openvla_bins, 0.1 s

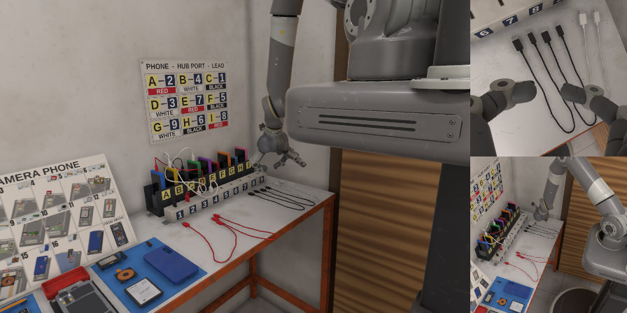R 136 47 1123, 1 76 65, 95 -21 23, 27, tips 0 -26 158, 30 125 157, 0 24 160, -30 125 157. Base. Camera 1267, -4 -96 -27

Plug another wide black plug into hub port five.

122 134 134 128 128 128 46 128 128 128 128 128 128 128 128 128 128 128 128 128 128 128
